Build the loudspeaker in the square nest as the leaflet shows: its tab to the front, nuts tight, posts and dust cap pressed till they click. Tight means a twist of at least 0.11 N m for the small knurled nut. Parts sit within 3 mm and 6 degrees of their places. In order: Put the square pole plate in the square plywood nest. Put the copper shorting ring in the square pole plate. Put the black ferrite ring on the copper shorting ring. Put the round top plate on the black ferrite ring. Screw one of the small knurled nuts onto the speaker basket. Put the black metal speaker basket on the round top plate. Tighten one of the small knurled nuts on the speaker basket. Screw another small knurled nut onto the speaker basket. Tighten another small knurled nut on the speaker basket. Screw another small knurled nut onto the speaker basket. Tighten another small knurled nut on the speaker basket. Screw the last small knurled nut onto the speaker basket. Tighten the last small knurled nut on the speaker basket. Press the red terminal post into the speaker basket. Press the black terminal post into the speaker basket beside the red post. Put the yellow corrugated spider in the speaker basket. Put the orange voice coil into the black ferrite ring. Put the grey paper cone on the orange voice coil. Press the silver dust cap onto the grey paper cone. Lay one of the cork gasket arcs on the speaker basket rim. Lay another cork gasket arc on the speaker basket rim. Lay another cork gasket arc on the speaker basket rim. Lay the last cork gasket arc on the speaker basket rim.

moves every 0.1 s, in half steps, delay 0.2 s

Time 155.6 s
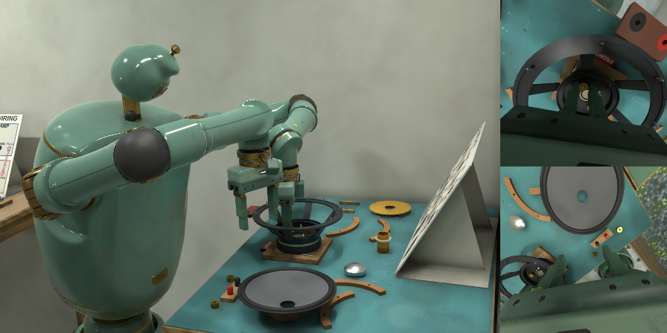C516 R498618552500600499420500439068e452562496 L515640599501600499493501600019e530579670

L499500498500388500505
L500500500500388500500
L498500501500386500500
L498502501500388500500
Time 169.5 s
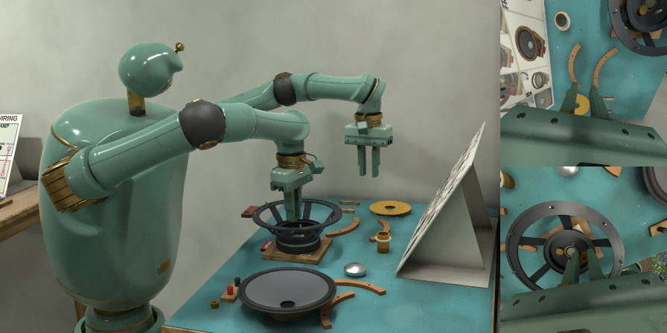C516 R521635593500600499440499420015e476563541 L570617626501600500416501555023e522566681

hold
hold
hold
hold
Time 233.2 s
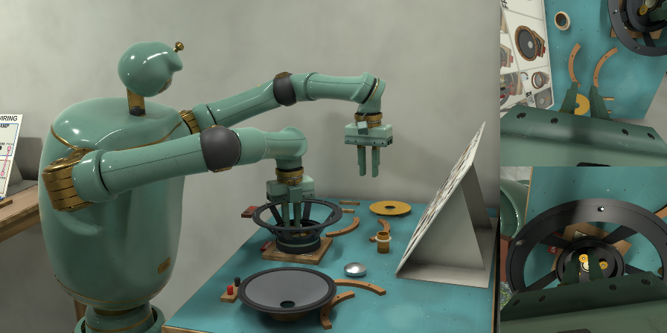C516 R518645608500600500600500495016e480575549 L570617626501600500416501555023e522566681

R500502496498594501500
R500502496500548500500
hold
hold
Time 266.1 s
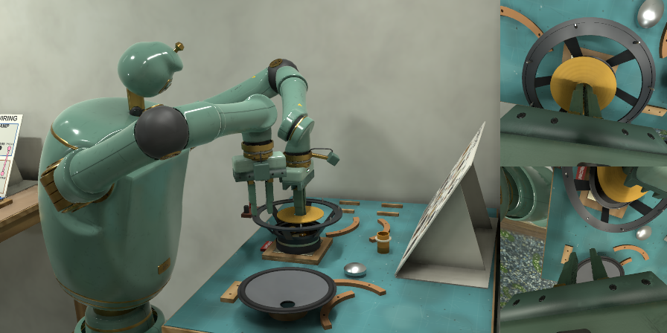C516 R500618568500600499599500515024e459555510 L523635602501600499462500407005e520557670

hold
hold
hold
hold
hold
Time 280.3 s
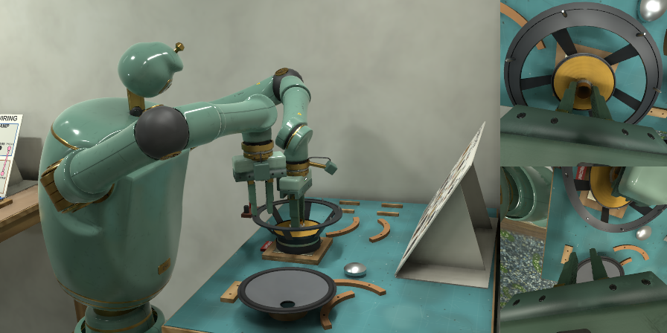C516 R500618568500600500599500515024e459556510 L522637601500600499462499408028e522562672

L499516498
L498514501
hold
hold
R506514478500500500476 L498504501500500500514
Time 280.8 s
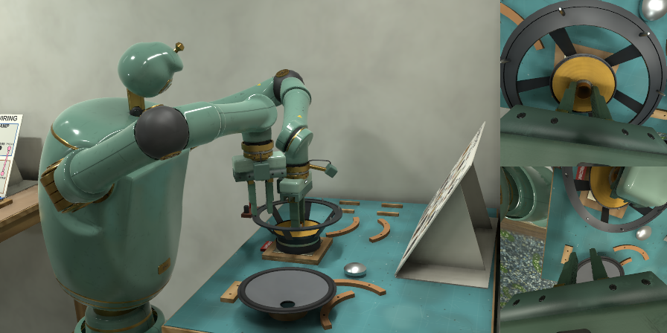C516 R500618569500600500599500515024e459556510 L522639601501600499462499408028e522563671

R511528452 L498502501500500500513
R517540427 L503482501
R521548413 L509456504
R523552405 L527440514
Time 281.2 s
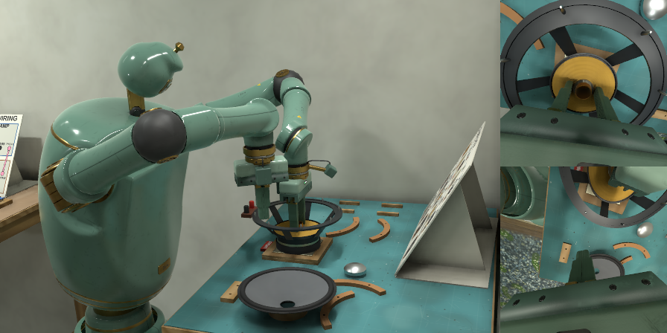C516 R501622562500600500599500515000e457559505 L522639601500600499462500408041e522562671

R522552403 L550438526
R523552405 L568444536
R521550411e480522474 L577456540
R517538430 L584468543
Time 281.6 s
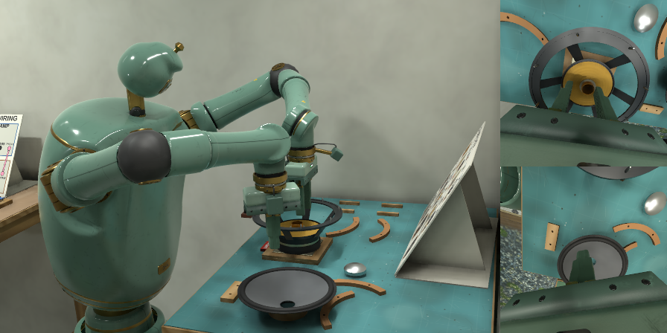C516 R506632542499600500599501515000e451566496 L530627605501600499462499408041e520558678

R510526450 L588480546
R505516474 L590486549
L590488547
L587488544
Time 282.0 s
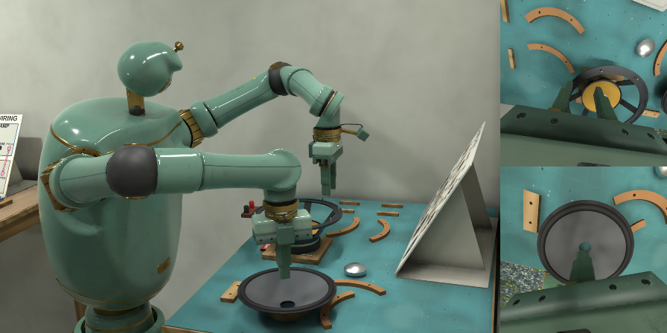C516 R509640528499600500599501515000e449569493 L550620616500600499462499408041e520560682

R498500501 L578490542
L562494533
L544498523
L523498512
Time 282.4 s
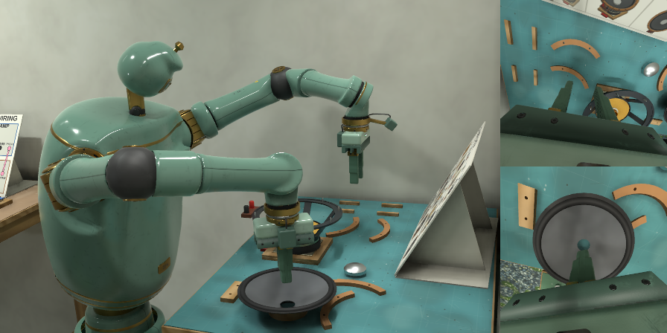C516 R509640528500600500599500515000e449569493 L565617624500600499462499408041e521563682

hold
hold
hold
R499502505
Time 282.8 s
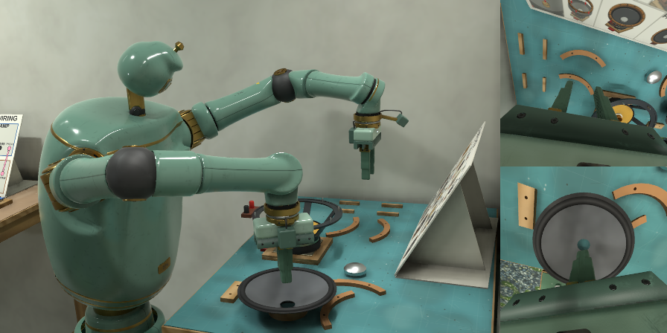C516 R509640528500600500599500515000e449568493 L569617626500600500462500408041e521563681

R497502511
R497502511
hold
hold
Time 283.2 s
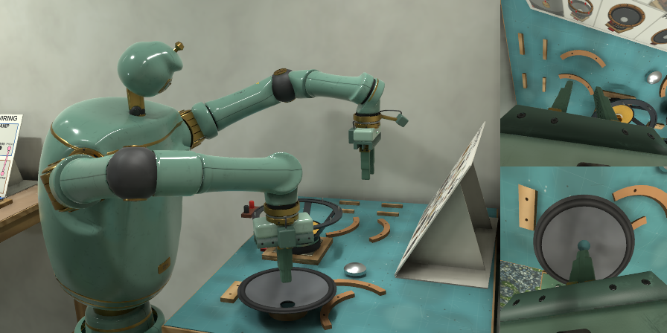C516 R509640530500600499599500515000e449568493 L569617626501600500462500408041e521563681

hold
hold
R497524499498500501500
R497548499
R500560500 L500502500
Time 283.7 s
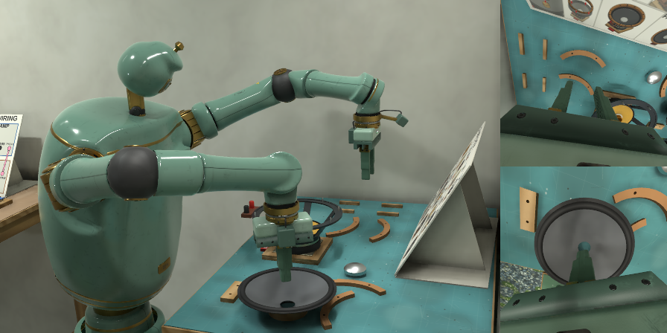C516 R509643530499600499599501515000e450569493 L569617626501600500462500408041e521563681

R500556500
R497540499
R497524499
hold
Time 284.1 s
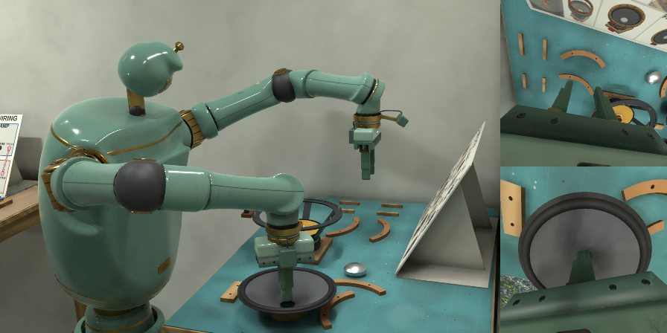C516 R509652530499600499599501515000e451575493 L569617626501600500462500408041e521563681

R499512498500500500514
R499512498500500500509
hold
hold
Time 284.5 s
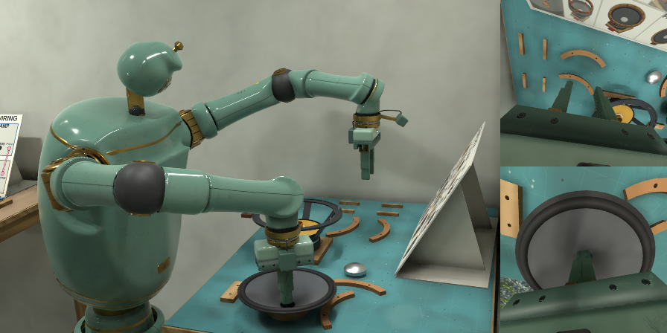C516 R509652529500600499599500515012e451575493 L569617626501600500462500408041e521563681

hold
R498514501
hold
hold
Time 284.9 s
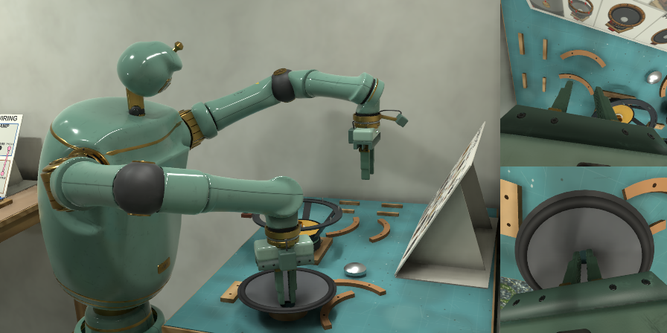C516 R509652529500600499599500515009e451575493 L569617626501600500462500408041e521563681

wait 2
R497514502500500500491
hold
R498512501
hold
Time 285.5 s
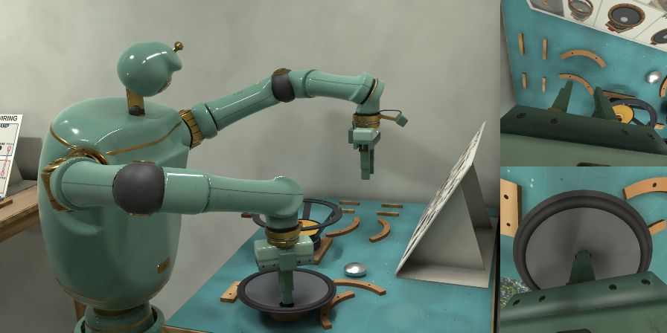C516 R509652529500600499599500515000e451575493 L569617626501600500462500408041e521563681

R498502501
R498486501
R498466501
R498452501
R498454501
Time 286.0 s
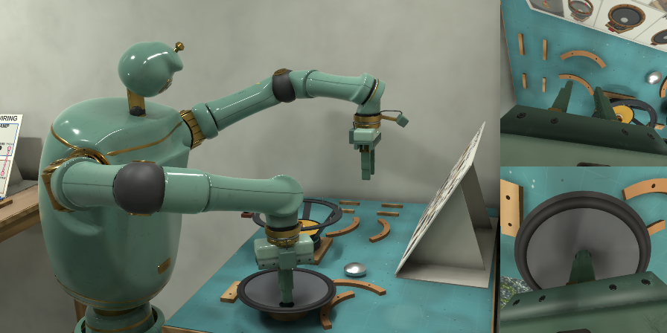C516 R509649529500600499599500515000e451574493 L570617626501600500462500408041e521563681

R498460501
R498472501
hold
hold
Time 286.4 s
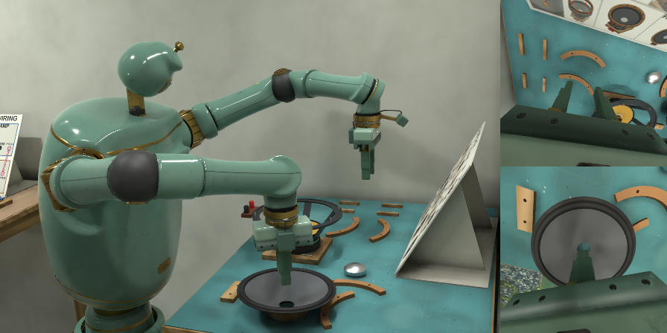C516 R509640529500600499599500515000e449569493 L569617626501600500462500408041e521563681

hold
hold
hold
hold
R500502500
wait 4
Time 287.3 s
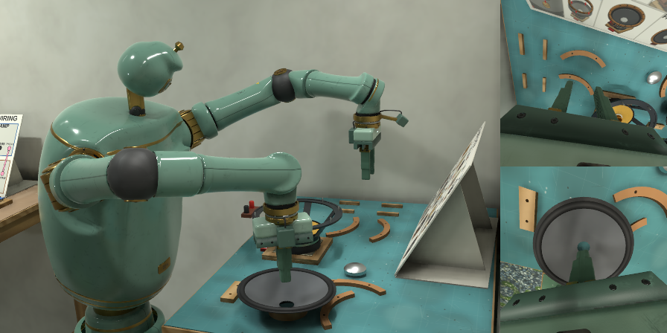C516 R509640529500600499599500515000e449569493 L569617626501600500462500408041e521563681

hold
R498524497
R497546495
R497560495
R496558498
R497542499500500500500
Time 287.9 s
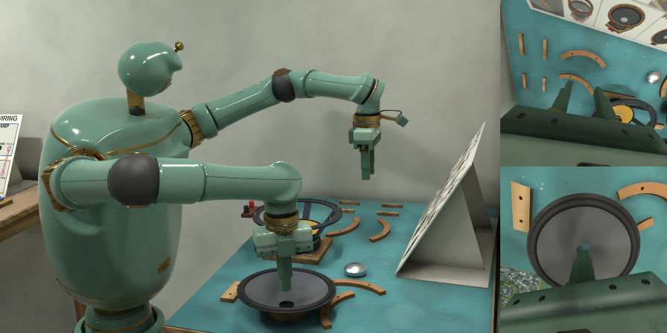C516 R509648529500600499599501515000e450573492 L569617626501600500462500408041e521563681

R498524501
hold
R500508500500500500514
R500500500500500500509
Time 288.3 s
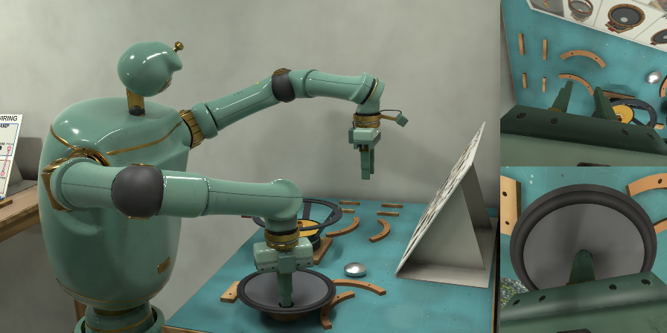C516 R508654529499600499599501515000e451577492 L570617626501600500462500408041e521563681

hold
hold
hold
hold
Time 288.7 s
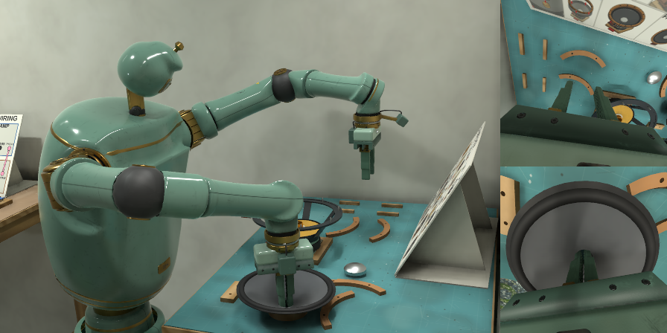C516 R508654529499600499599501515005e451577492 L569617626501600500462500408041e521563681

R498478501
R498452501
R498424501
R499410505e488444507
R503420528
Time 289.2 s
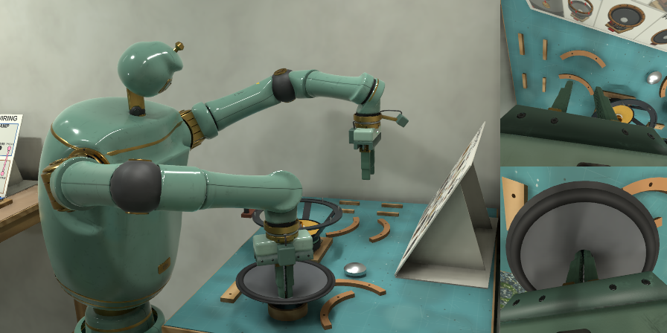C516 R508642529500600499599501515005e449572492 L569617626501600500462500408041e521563681

R509440558
R512460583
R513474597
R514482603
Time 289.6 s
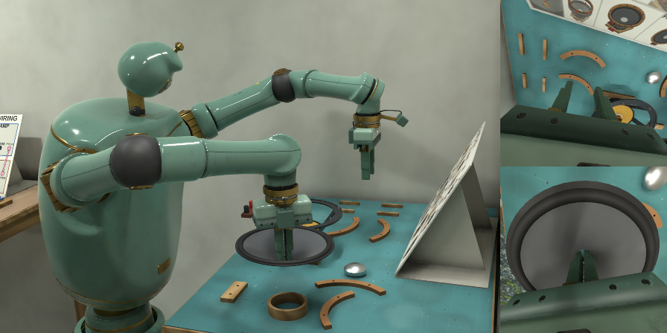C516 R511630542499600499599501515005e453563498 L569617626501600500462500408041e521564681

R514484603500500500500
R514484603
R513486604
R513490604
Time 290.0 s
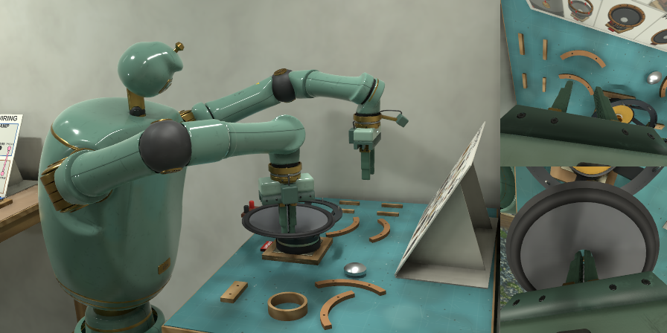C516 R514626563499600498599501514005e463561511 L569617626501600500462500408041e521563681

R515496605
R517508604
R514520599
R513536592
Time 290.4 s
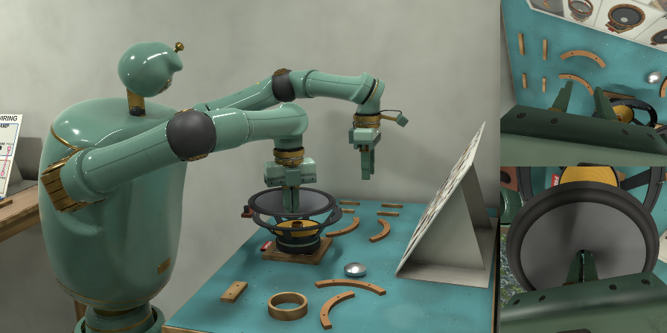C516 R517626582499600498599501514005e472561528 L569617626501600500462500408041e521563681

R513546581499500498500
R511542561
R506532541
R502518520
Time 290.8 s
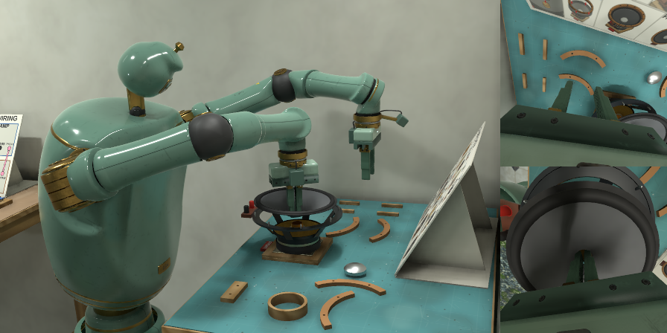C516 R520633599499600497599501514005e478567544 L570617626501600500462500408041e521564681

hold
R500502500
hold
hold
hold
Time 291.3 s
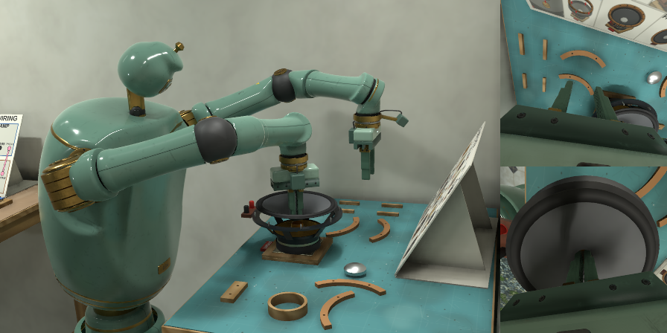C516 R521635602500600498599500514005e478569546 L569617626501600500462500408041e521564681

R500508500500500496500
R500516500499500494500
R499516498497500495500
R499512498
hold
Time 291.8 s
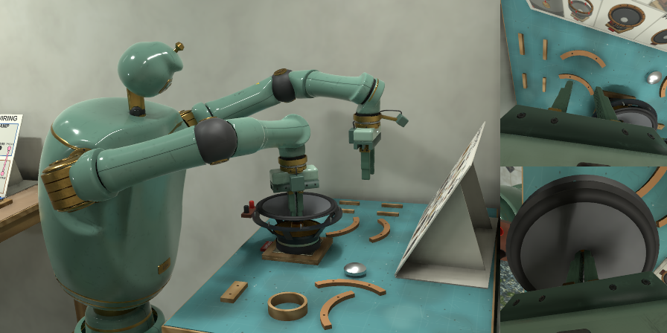C516 R521637602503600497599498514005e478569546 L569617626501600500462500408041e521564681

hold
R500508500500500500495
hold
hold
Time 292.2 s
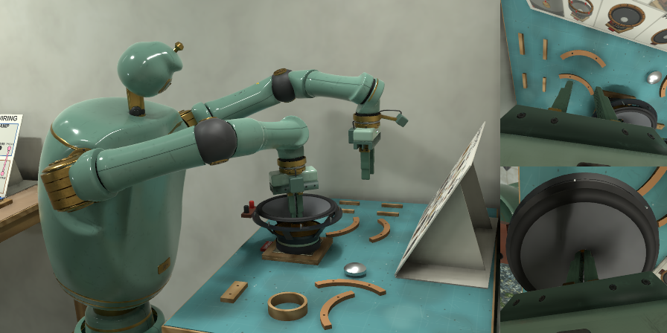C516 R521637602503600497599497515005e478569545 L569617626501600500462500408041e521564681

hold
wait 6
R503504498
R505502497
R504502500
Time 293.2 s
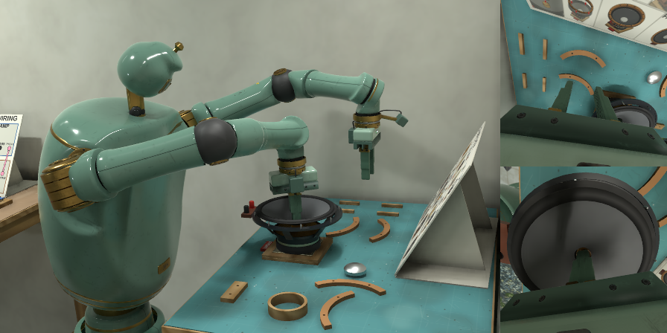C516 R521637602503600497599497515000e478569546 L569617626501600500462500408041e521564681

R502502503
R497500506
R494500506
R492502502
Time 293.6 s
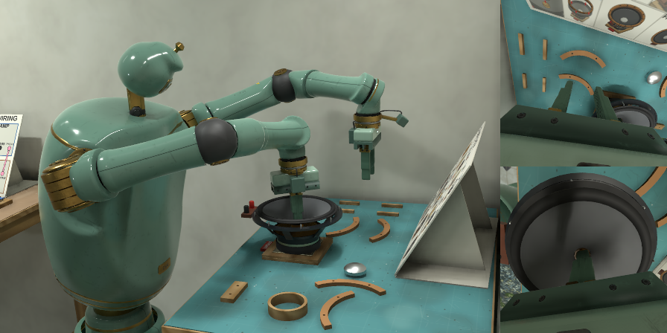C516 R521637602503600496599497515000e479569546 L569617626501600500462500408041e521564681

R492502498
R494502494
R498502492
R501502495
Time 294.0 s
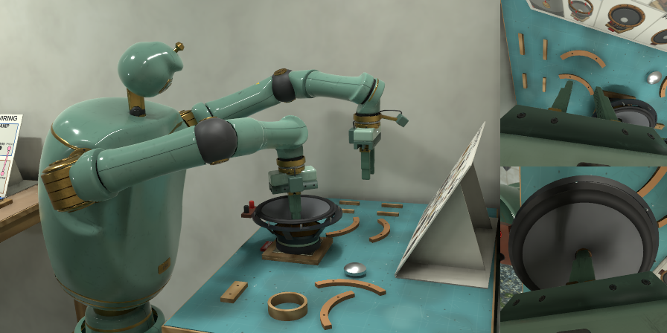C516 R520637602504600497599497515000e478569545 L569617626501600500462500408041e521563681

R502502496
R504502500
R505502501
R502502503
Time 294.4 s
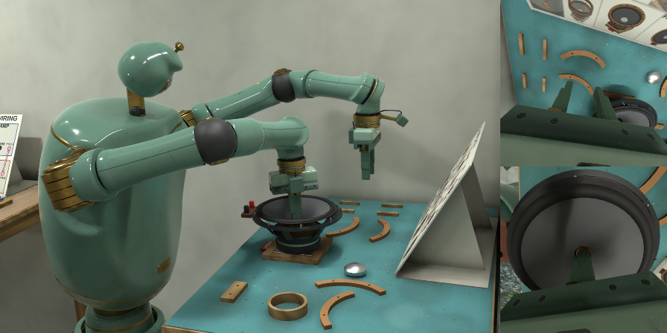C516 R521637601503600497599497515000e478569545 L569617626501600500462500408041e521564681

R495502503
hold
hold
hold
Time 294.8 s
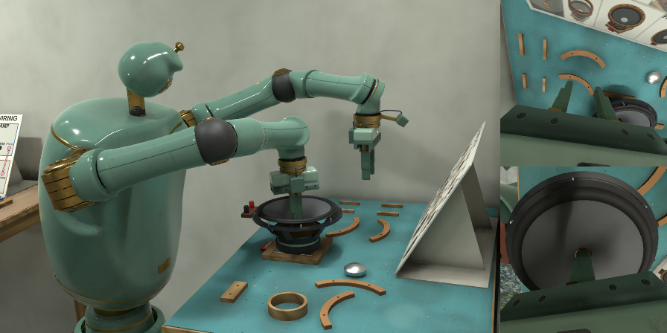C516 R521637602504600497599497515000e478569545 L569617626501600500462500408041e521564681

R502502499
R504502500
R504502502
R501502506
R497502506
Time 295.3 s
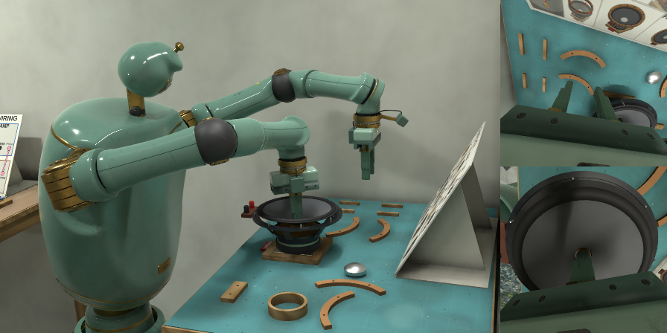C516 R522637601503600497599497515000e479569546 L569617626501600500462500408041e521564681

R492502507
R489502502
R489502497
R491502496
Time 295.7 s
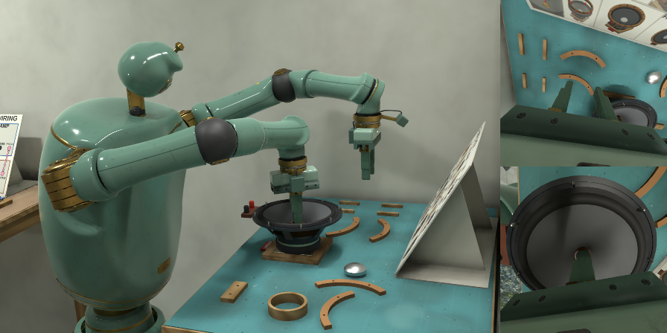C516 R521637602504600496599497514000e478569546 L570617626501600500462500408041e521564681

R491502493
R500502493
R506502494
R508502498
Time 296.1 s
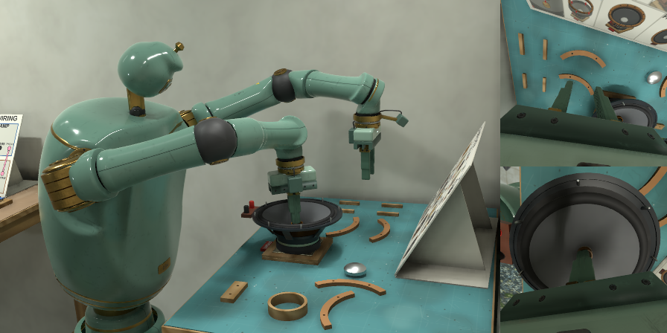C516 R520637601504600497599497515000e478569545 L569617626501600500462500408041e521564681

R506502503
R500502504
R496502505
R495502503
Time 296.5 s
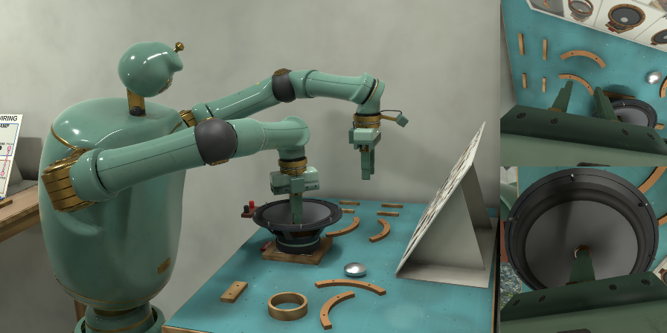C516 R522637601503600496599497515000e478569545 L569617626501600500462500408041e521564681

hold
hold
hold
L492506475500512500522
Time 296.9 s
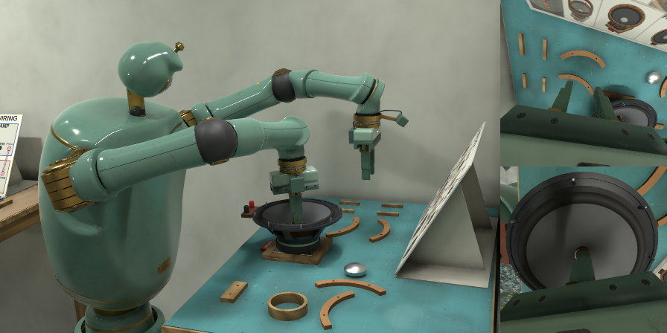C516 R521637602504600497599497515000e478569545 L569617626501600500462500408041e521564681

R497498499 L482510446500526500500
R494480494 L473514419500540500500
R489460486 L468516403499548498500
R476452463501500502500 L465520393499554498500
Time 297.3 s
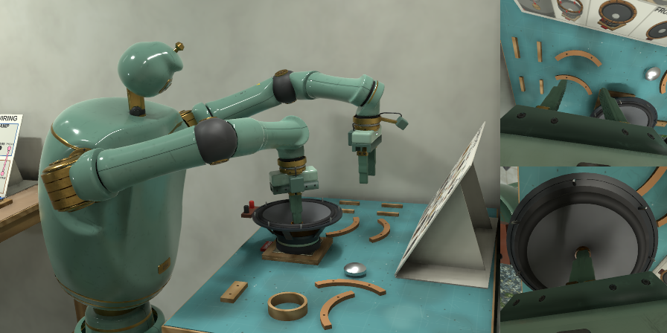C516 R521636601503600496599497515000e478568545 L567618616500600500447500415063e523565675

R463456438 L465522393500554500500
R456462422501500502500 L465524390500554500500
R450466416502500503500 L466528392499552498500e496522411
R449472414 L469546404499548498500e493530418
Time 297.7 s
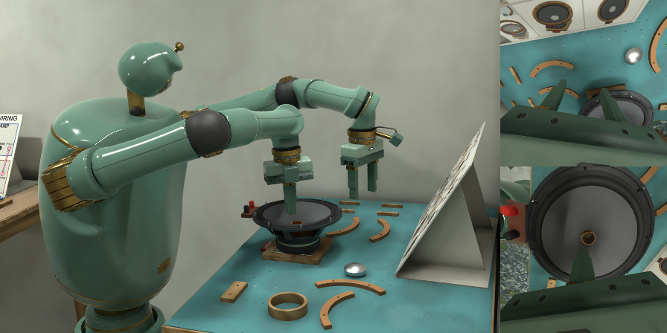C516 R514626590503600497599497515000e473561532 L559623593500600500418500442063e524569657

R449476414 L471566412499544498500
R451478417500500504500 L475576422499538498500
R454480423 L477576430498534501500
R463484438 L484562445499528498500
